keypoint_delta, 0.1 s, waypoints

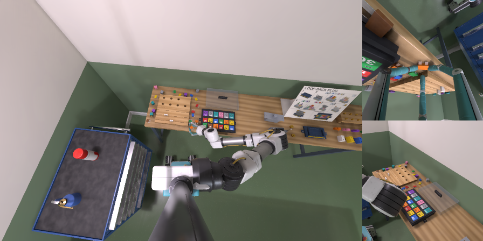R 82 1124 379, -44 77 46, -89 -32 -31, 27, tips 0 -21 199, 18 12 199, -14 8 198. Base. Camera 1136, 0 93 36, 100 0 0

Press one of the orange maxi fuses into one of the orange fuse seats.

R501490502488497495513506504t500503499i496496498m500500500 B500500500
